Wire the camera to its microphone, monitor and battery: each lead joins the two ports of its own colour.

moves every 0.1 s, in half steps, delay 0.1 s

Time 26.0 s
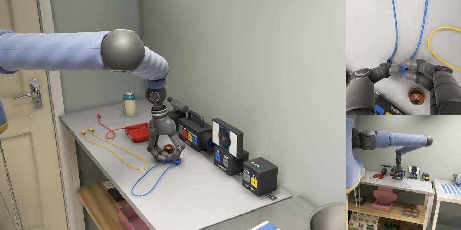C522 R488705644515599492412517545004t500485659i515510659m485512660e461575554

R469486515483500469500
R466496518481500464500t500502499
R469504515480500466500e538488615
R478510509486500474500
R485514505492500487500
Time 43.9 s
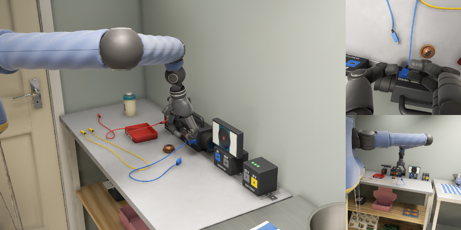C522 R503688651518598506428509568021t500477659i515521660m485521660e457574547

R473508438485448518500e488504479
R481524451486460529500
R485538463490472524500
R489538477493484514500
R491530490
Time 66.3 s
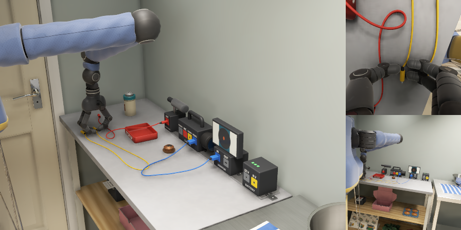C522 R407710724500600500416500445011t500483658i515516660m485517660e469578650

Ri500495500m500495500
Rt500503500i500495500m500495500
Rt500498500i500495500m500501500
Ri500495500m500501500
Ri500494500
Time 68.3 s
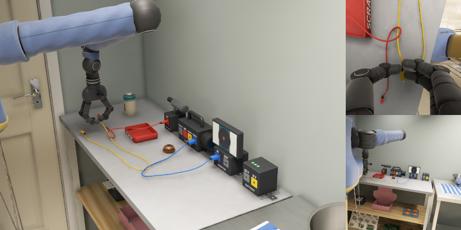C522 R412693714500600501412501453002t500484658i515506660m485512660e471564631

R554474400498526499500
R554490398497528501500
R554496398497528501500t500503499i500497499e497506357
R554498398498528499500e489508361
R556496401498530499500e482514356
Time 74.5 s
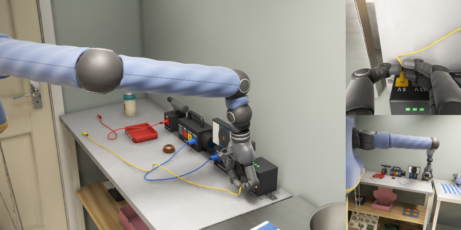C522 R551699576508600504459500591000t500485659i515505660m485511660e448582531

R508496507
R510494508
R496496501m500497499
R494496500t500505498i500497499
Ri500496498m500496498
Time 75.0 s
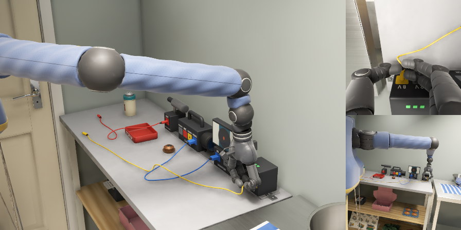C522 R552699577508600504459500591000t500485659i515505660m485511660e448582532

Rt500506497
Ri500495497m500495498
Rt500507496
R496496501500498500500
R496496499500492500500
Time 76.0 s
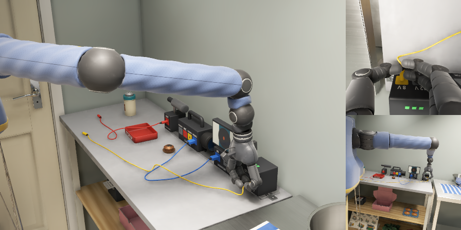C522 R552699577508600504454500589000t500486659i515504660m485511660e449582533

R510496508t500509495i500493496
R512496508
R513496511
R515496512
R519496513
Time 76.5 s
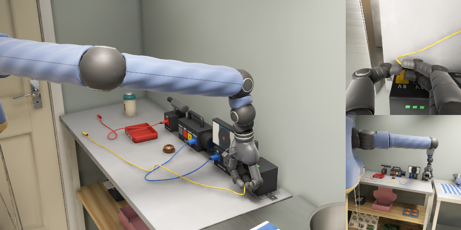C522 R553699577507600504454500589000t500486659i515504660m485511660e450582534

R497498501
R497496501
hold
hold
hold
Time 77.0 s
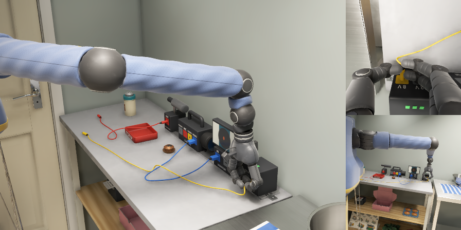C522 R553699577508600504454500589000t500486659i515504660m485511660e449582533

hold
R499494504
hold
R497494503
hold
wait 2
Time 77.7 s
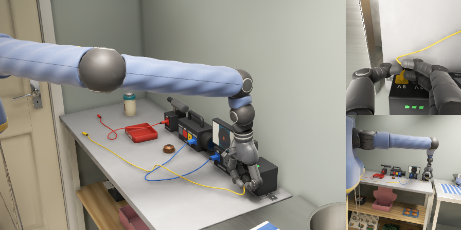C522 R553699577508600504454500589000t500486659i515504660m485511660e449582533

Rt500507495i500495496m500494497
Rt500502497i500503498m500499498
R496496501t500496499i500511500m500505500
Rt500495500i500513500m500507500
Rt500494501i500513501m500507501
Ri500507501
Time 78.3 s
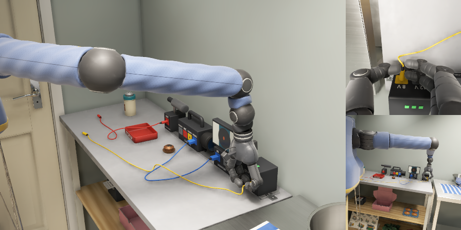C522 R553699577508600504453500589012t500482659i515516660m485517660e449582533

Rt500499500i500503500m500502500
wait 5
R496494499
hold
hold
hold
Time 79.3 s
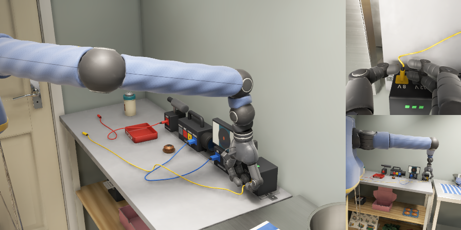C522 R552698577507600504453500589016t500481659i515519660m485518660e449582533

R489474496t500497500i500502500m500503500
R478454497
R456444512498496493500i500502500
R435450535495490483500
R423468550489486471500
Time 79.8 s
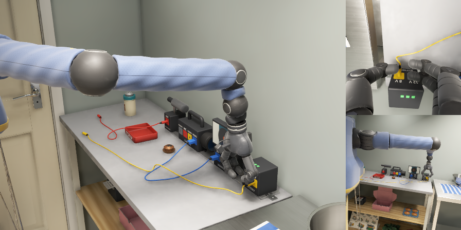C522 R543688580516599502450507586021t500478658i515521660m485521660e441582523

R424486560488486462500
R421498568487484459500
R412500577487480459500
R403500585489474471500
R400500586491470488500
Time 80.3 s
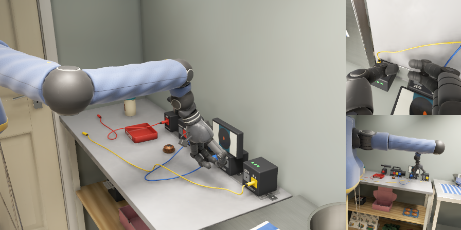C522 R524687598546589496443533576021t500478658i515521660m485521660e430589511

R400498586491468501500
R401498589492466506500
R401498589491464507500e528484529
R403498585490464509500e534478537
R404496587489462513500e541474546
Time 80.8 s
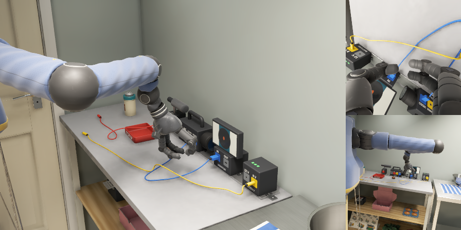C522 R499688620544590502423537552021t500478658i515521660m485521660e436585517

R404498587489462519500e548472557
R407496586489462526500e554466570
R407496586487460531500e557464579
R408496587488458534500e556466587
R408496587488458536500e556466594
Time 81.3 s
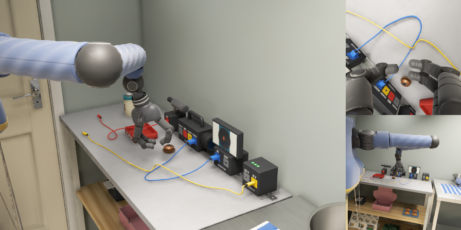C522 R475688642523597504404522518021t500478658i515521660m485521660e451576536

R408496587489460532500e554468599
R406496588490460528500e551474603
R403496589492458523500e547476608
R403498589495458515500e542480610
R403496589497460509500e538480611
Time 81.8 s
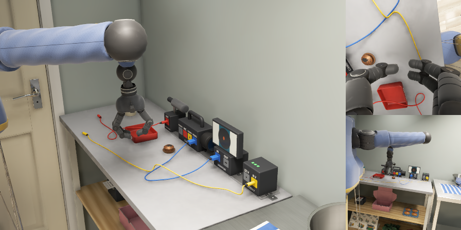C522 R450688665502600500402502480021t500478658i515521660m485521660e465568565

R401496590500462506500e532484615
R401498589501464503500e527490624
R401498589499464502500e524490631
R401498589499466502500e518492636
R400498588501468503500e507494638
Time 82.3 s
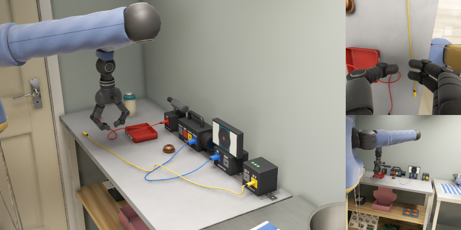C522 R425688688501600499414500449021t500478658i515521660m485521660e472564602

R400500588502470501500e503498637
R401502589502472501500e493502642
R408514582502476501500e490512632
R421532568501482503500e486528614
R443542548501488503500
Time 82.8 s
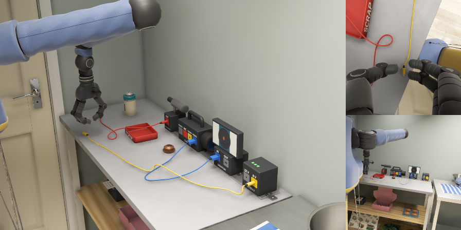C522 R402692710501600500428500431021t500478658i515521660m485521660e470564640

R469548523
R488536509502498501500
hold
R498502499
hold
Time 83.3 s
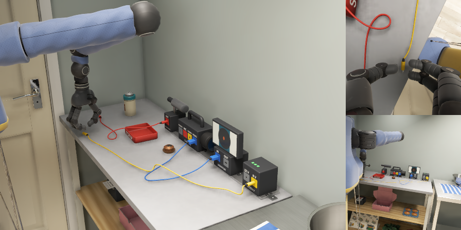C522 R398699713500600500430500429021t500478658i515521660m485521660e470571646

hold
hold
hold
R499498502
R499500502
hold
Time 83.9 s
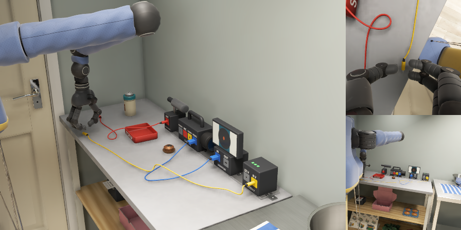C522 R398700713500600500430500429021t500478658i515521660m485521660e470571646

hold
hold
R497506497498516499500
R498516493498534499500
R501522492501542498500
R500520494501540498500e506520487
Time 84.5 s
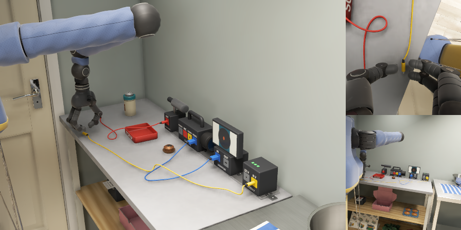C522 R398702712500600499420500440021t500478658i515521660m485521660e470575646

R499524496500526500500e501520496
R498526499
R497522501
R496514501
R496508501
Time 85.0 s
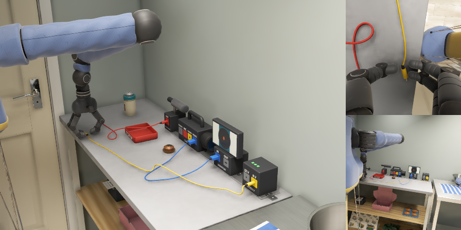C522 R399709712500600500412500453021t500478658i515521660m485521660e471579646

R496506499
R498502499
hold
hold
hold
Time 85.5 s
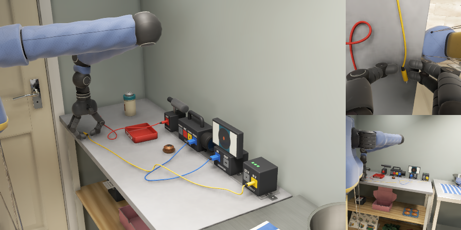C522 R399710712500600500412500453021t500478658i515521660m485521660e471580646

hold
R496500501
R496502501
R497498501
R498498499
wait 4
Rt500501500
Rt500506500i500495500m500495500
hold
hold
Rt500503500i500495500m500495500
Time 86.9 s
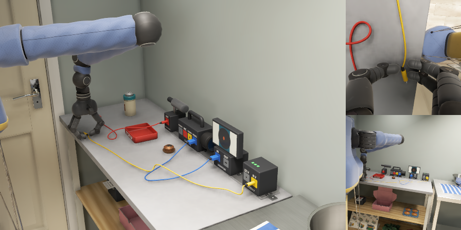C522 R399710711500600500412500453012t500483658i515517660m485517660e471580646

Ri500495500m500495500
Rt500503500
Rt500498500i500495500m500500501
Ri500495500m500501500
Rt500498500i500495500
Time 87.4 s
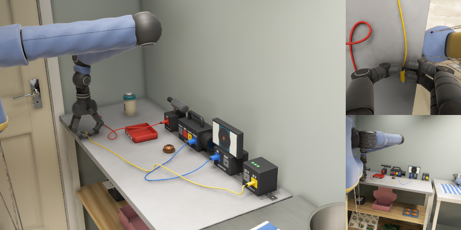C522 R399710711500600500412500453007t500483658i515511660m485514660e471580646

Ri500495500
Ri500495500
Ri500495500
Rt500502499i500499499m500499499
Rt500504499i500498499m500497499
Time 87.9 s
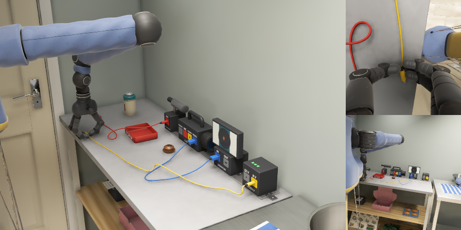C522 R399710711500600500412500453006t500482658i515506660m485515660e471580646

Ri500499498
Rt500504499
Ri500498499
hold
hold
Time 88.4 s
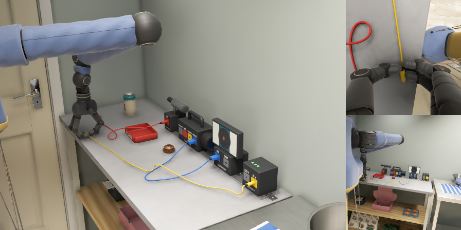C522 R399710711500600500412500453004t500484658i515507660m485514660e471580646

R496486499t500503499m500497499
R499468497
R508442490499506497500
R522424478497516497500
R540420457496526499500i500497498e510440417
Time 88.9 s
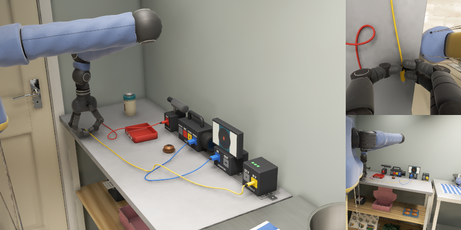C522 R400702710501600500410500456003t500484658i515507660m485513660e471573641

R559430440498536499500e511448383
R572450426500542500500e509470357
R579470419502546501500i500497499e507492339
R579484419502550501500e500506341
R579492419501554498500e492510351
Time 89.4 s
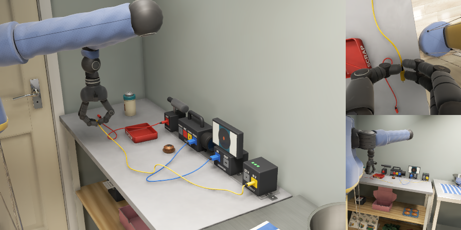C522 R418689692500600500401500490003t500484658i515506660m485513660e473565605

R576498421498554499500t500503498e486516364
R578496423498556499500e480516368
R578498421499556497500e475518373
R577498419499558497500t500503499e469520377
R577498419499556497500e466520380
